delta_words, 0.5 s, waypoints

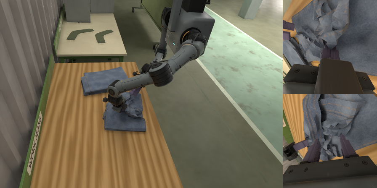R 49 916 1094, -42 74 -52, 47 67 58, 52. L -19 926 937, 22 85 48, -36 53 -77, 5. Base. Camera 1810, 7 64 77, 99 -12 0

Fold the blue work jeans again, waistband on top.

R right 2 up 3 near 13 tipaway 8 ccw 4 tipleft 6 L right 0 tipaway 0 close 2
